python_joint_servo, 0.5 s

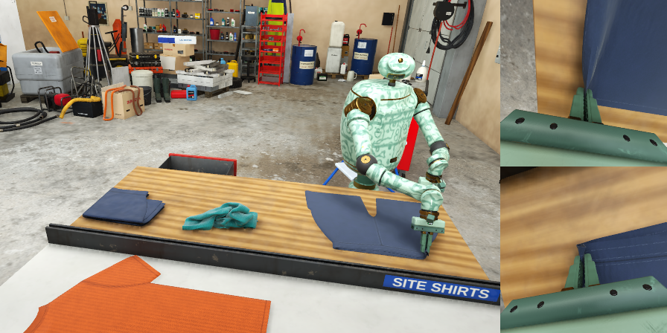R joints 51 34 -43 59 58 -89 87, 602 -418 847, 26 -26 -93, -72 -69 -1, 6. L joints 48 -1 -67 83 83 -124 63, 395 -52 850, -1 -1 -100, -75 -66 1, 3. Torso joints 372. Base. Camera 1138 -1692 1697, -73 55 -40, 59 81 3
right.servo_j([0.894, 0.591, -0.748, 1.036, 1.012, -1.547, 1.522])
right.gripper.move(0.006)
left.servo_j([0.838, -0.011, -1.172, 1.442, 1.447, -2.161, 1.098])
left.gripper.move(0.003)
torso.move(0.372)
base.move(0.000, 0.000, 0.000)

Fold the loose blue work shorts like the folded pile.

right.servo_j([0.774, 0.752, -0.640, 1.286, 1.113, -1.441, 1.532])
right.gripper.move(0.007)
left.servo_j([0.937, -0.067, -1.245, 1.536, 1.635, -2.399, 1.411])
left.gripper.move(0.000)
base.move(0.000, 0.000, 0.001)
